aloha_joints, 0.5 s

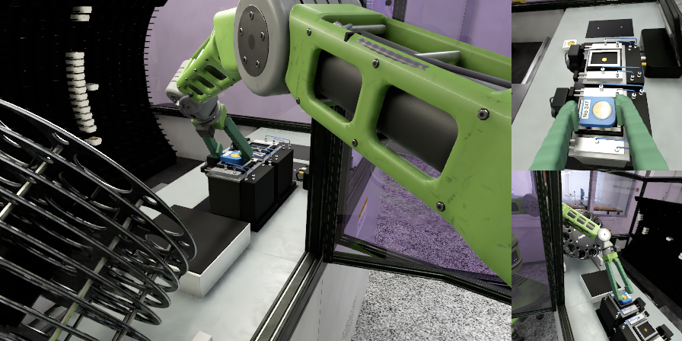R joints -8 70 42 132 -40 73, 1031 -20 190, 60 -40 -69, -56 -83 -1, 61. Torso joints 116. Camera 101 229 547, 87 -30 -40, -33 -95 -1
[-0.141, 1.229, 0.730, 2.298, -0.707, 1.269, 0.43, 0.116]

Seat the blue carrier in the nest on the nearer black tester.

[-0.141, 1.246, 0.725, 2.288, -0.699, 1.282, 0.37, 0.116]
